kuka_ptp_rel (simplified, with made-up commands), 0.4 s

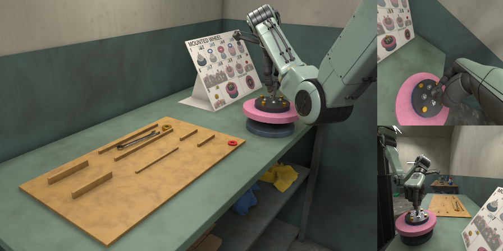R joints 19 25 95 -34 -98 50, 611 -294 158, -1 -3 -100, 15 -99 3, 6, tips 20 38 149, 21 72 151, 8 54 76, -14 51 67. Torso joints 734. Base. Camera -116 556 493, 75 -52 -41, -57 -83 0

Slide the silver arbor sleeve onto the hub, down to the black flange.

PTP_REL {A1 -0.01, A2 -1.26, A3 -1.92, A4 0.20, A5 2.64, A6 1.80}
GRIP(0.0)
